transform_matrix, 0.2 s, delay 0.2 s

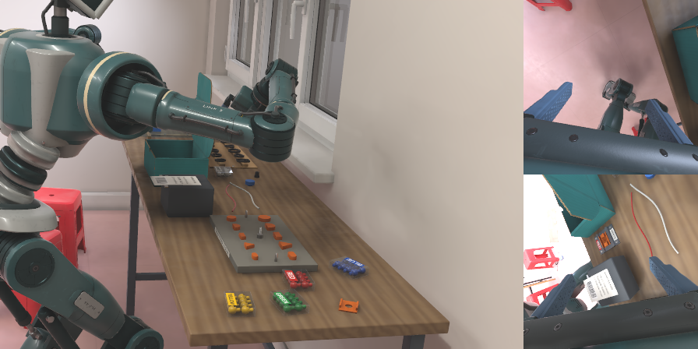R 411 -184 190, -6 59 -80, 62 -60 -49, 110. L 299 312 164, -1 0 -100, 32 -95 -1, 110. Base. Camera -837 -1456 584, 70 66 -27, 70 -71 9
right matrix: 0.778 0.625 -0.064 0.411 0.534 -0.605 0.591 -0.184 0.331 -0.494 -0.804 0.190; gripper: 0.110
left matrix: 0.948 0.318 -0.006 0.299 0.318 -0.948 0.005 0.312 -0.004 -0.007 -1.000 0.164; gripper: 0.110
base: 0.000 0.000 0.000

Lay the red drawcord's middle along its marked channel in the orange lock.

right matrix: 0.679 0.730 -0.083 0.425 0.714 -0.630 0.306 -0.172 0.171 -0.267 -0.948 0.151
left matrix: 0.948 0.318 -0.006 0.299 0.318 -0.948 0.004 0.312 -0.005 -0.006 -1.000 0.165
